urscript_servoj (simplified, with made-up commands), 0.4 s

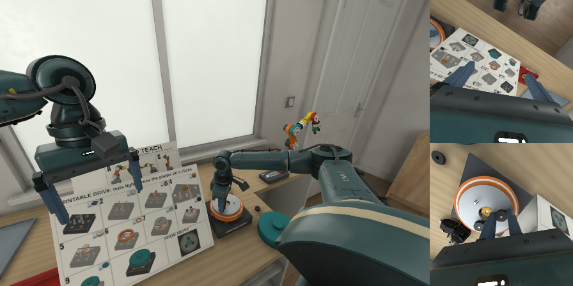R joints 75 73 -88 99 84 -79 -2, 427 -404 91, 0 0 -100, -48 88 0, 24. L joints 110 2 -82 78 -72 102 -100, 412 -65 356, 0 0 -100, 0 100 0, 110. Torso joints 391. Base. Camera 97 -62 574, 68 -62 -40, -67 -74 0
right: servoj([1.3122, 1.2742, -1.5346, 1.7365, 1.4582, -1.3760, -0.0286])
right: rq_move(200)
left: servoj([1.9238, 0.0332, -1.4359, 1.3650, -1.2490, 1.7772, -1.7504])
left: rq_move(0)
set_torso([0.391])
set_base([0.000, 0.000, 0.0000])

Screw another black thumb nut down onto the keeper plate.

right: servoj([1.2848, 1.2727, -1.5086, 1.7323, 1.4533, -1.3758, 0.8898])
right: rq_move(213)
left: servoj([1.9212, 0.0336, -1.4375, 1.3671, -1.2507, 1.7749, -1.7499])
set_torso([0.393])
